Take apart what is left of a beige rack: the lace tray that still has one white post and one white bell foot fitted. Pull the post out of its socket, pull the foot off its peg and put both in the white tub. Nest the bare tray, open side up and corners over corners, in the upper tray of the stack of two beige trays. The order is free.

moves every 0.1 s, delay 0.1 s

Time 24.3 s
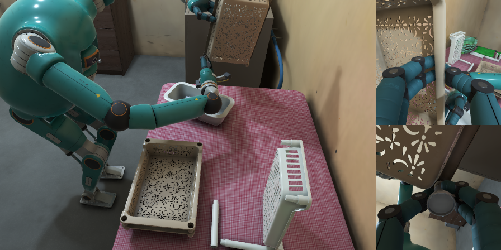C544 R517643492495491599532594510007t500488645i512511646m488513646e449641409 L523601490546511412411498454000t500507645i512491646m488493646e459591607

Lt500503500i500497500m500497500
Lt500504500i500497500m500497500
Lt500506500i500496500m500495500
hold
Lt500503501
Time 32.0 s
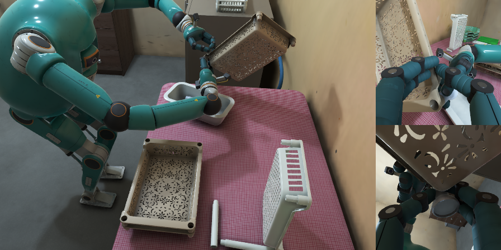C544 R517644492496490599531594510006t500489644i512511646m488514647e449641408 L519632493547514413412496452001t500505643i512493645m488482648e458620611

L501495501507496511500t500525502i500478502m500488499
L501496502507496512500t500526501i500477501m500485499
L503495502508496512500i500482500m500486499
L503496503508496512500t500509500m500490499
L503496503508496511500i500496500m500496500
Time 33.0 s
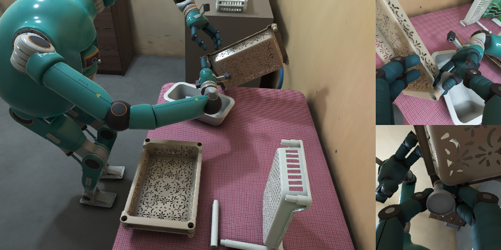C544 R517643492495491599531594510006t500487646i512512646m488509644e449641409 L522629496545554429427477436050t500534645i512467647m488467646e462594604

L502498501504498506500
Rm500476486
hold
hold
L502503501497497506500t500495500i500505500m500505500
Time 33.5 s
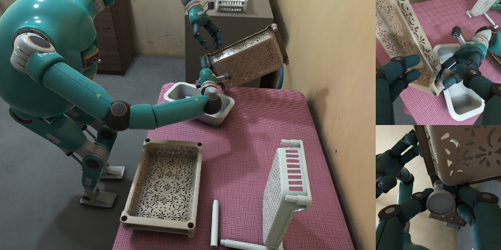C544 R517643492495491599531594510006t500487646i512512646m488510644e449641409 L523628496542561433431474433050t500534645i512467647m488467646e463592602

L505506503494493512500
L507507504493492514500i500505500
L507507504493493514500t500497500
L507507504492493514500t500491498i500507499m500507499
L507508503492493513500t500499500i500501500m500501500
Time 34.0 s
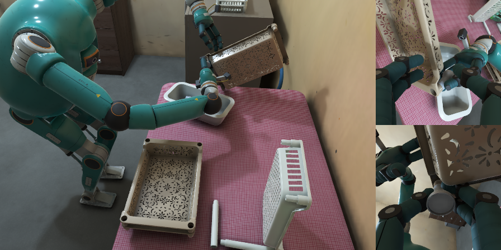C544 R517643492495491599531594510006t500487646i512512646m488510644e449641409 L526632498536562430449451430038t500527645i512473647m488472646e464596602

L507509500493493512500
L507510496495494511500t500504501
L507511488497496507500e507503488
L505510483
L503505488
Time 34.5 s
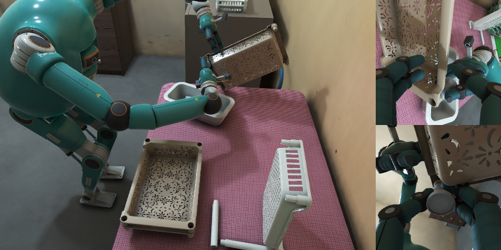C544 R517643492495491599531594510006t500487646i512512646m488510644e449641409 L529638494532561428464438431038t500528646i512473647m488473646e467599597

R500500500t500527485i500477488m500477487 L501502496
hold
hold
Lt500495500i500505500m500504500
hold
Lt500495500i500505500m500504500
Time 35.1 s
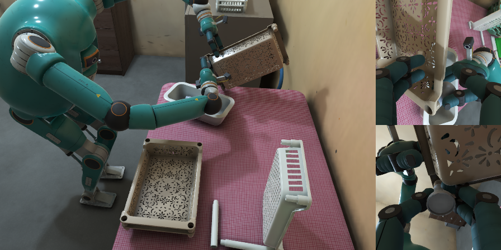C544 R517643492495491599531594510006t500487646i512512646m488510644e449641409 L530638493532561428463438431033t500525646i512476647m488475646e467600596

L500500500t500495500i500505500m500504500
Lt500495500i500505500m500504500
Lt500495500i500505500m500504500
Lt500495500i500505500m500504500
Lt500495500i500505500m500504500
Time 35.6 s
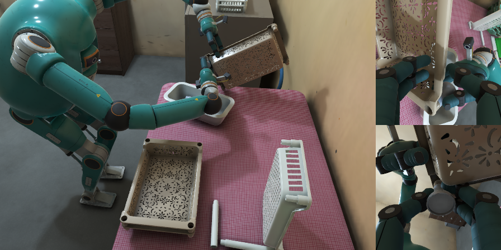C544 R517643492495491599531594510006t500487646i512512646m488510644e449641409 L530638493532561428463438431020t500518646i512483647m488480646e467600596

Rm500478488 Lt500495500i500505500m500504500
Lt500495500i500505500m500504500
Lt500495500i500505500m500504500
Lt500495500i500505500m500504500
Lt500499500i500505500m500504500
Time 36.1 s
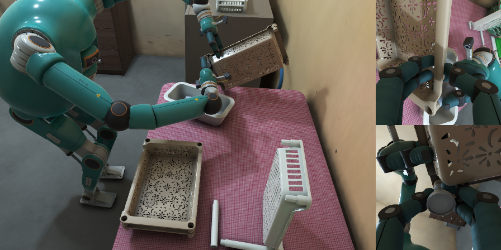C544 R517643492495491599531594510006t500488645i512512646m488510645e449641409 L530638493532561428463438431007t500511646i512490647m488486646e467600596

Lt500501500i500505500m500504501
Li500505500m500504501
Lm500505500
Li500501499m500506499
Lt500493498i500505498m500505498
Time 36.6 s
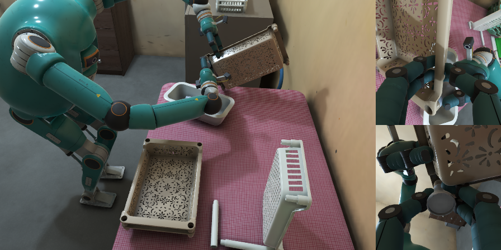C544 R517643492495491599531594510006t500488645i512512646m488510645e449641409 L530638493532561428463438431003t500513646i512494647m488492647e467600596

Lt500481491i500514493m500512494
Lt500472483i500522488m500519489
Rt500527484m500479489 Lt500471481i500524486m500521488
Lt500472483i500525486m500521488
Lt500473484
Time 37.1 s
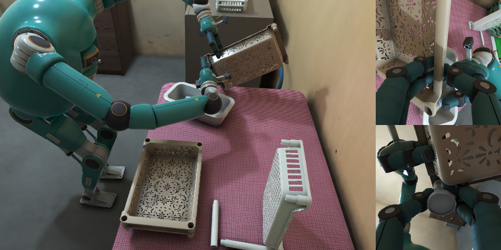C544 R517643492495491599531594510006t500488645i512512646m488510645e449641409 L530638493532561428463438431000t500508644i512495646m488494645e467600596

Lt500474484
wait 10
R500501495
R499502490
R499503487
R500503486
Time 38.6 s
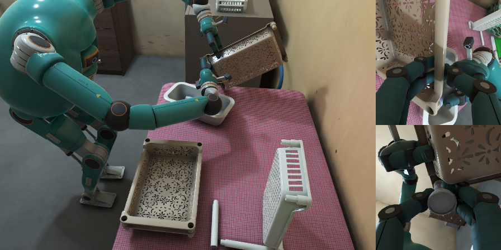C544 R516644490494491599532594511006t500488645i512513646m488510645e449641408 L529638492532561428463438431000t500509644i512495646m488495645e468600596

R500504484i500475487m500479490
R500505483
R500505483
R500505484i500469483m500486493 Li500526485m500518490
R498506485t500522488m500494497
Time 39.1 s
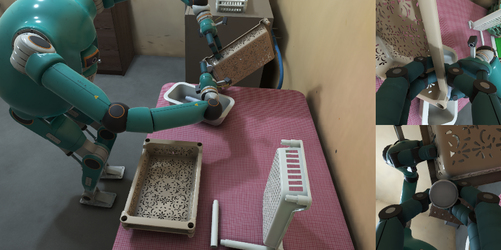C544 R516644484495490599532594511000t500491644i512517648m488496639e448641406 L529639492532561428464438431000t500509644i512495647m488497645e468600596

R498507485
R498506488
Lt500472482i500524486m500518489
R498505493
hold
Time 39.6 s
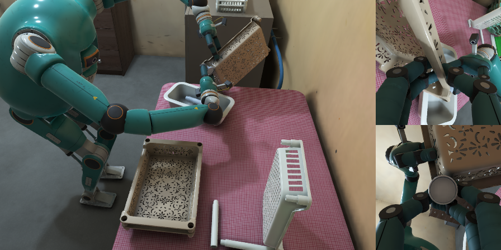C544 R516645481495490599532594511000t500490644i512517648m488496640e447641405 L528639491531561428464437431000t500510645i512495647m488497645e468600595

Rt500517492i500475488m500496498
R499502497t500506498i500491497m500499500 L503497504
R499499500500500500500t500499500i500501500m500501500 L501499501500500500500
R499498499t500498500i500502500m500502500 L500498501
R500498499500500501500t500497499i500503499m500504500 L500497501
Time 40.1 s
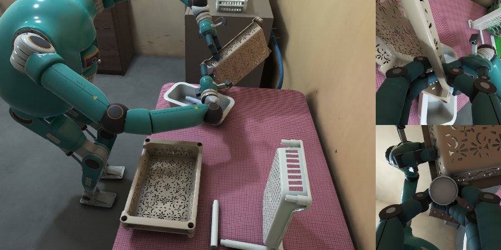C544 R516644482495490599533594511002t500489645i512519649m488497640e447641405 L528639491531561427464437431000t500509644i512494647m488497645e468600595

R501497501499499508500t500496499i500503499m500505500 L500496501501504499500
R501497504497498514500t500488500i500509498m500519504 L501496501502508499500
R501498505497497517500t500482501i500515498m500528506 L501497501502509499500
R500499505497497518500i500511499m500527506 L501497500502509499500
R500500506497497518500t500490501i500505500m500524504 L500499499502509499500
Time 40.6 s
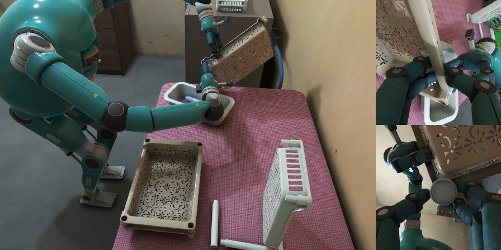C544 R517643484493493599508599508037t500472645i512532647m488522645e449638406 L529638492523563426455439434000t500508644i512494647m488497645e469602594

R500500505497496517500m500511502 L501499500502509498500t500473484i500526485
R500501506497496517500m500504500 L502499501502509498500
R501502506497497517500t500499500i500499500 L502501501501509499500
R501503506497497517500 L501501500501508499500
R501503505497497517500 L501502500502508499500
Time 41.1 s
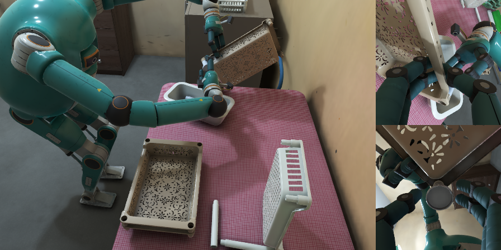C544 R517644486488496599478598502047t500468646i512532647m488532646e452635410 L529638492513565425444442441000t500509644i512494647m488497645e471605590

R500503505497497517500 L502501500502509498500
R500503505497497516500 L501501500501508498500
R500502504498498510500 L500501500501505499500
hold
L500499500
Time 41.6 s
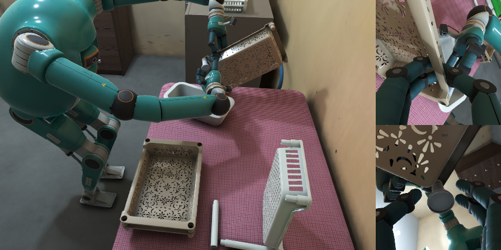C544 R517645489484497599455589495047t500468645i512532647m488532646e454634414 L530639492504567425436444447000t500509644i512494647m488497645e472607586

R500500499
hold
hold
R500502501503502501500t500505500i500494499m500495500 L500502500
R499504502505505502500e494508491 L500504500
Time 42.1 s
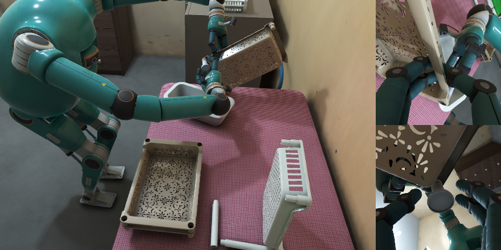C544 R517646489487494599454589499043t500470646i512530647m488530646e454635413 L530639492504567426436444447000t500509644i512494647m488497645e472607586

R498506502505506503500t500505500 L500505500
R499505501505505503500t500505500i500495500m500496500 L500505500
R499503500504503502500t500505500i500496500m500496500
R500501500t500505500i500496500m500496500 Lt500474484i500527484
Rt500505500i500495500m500496500
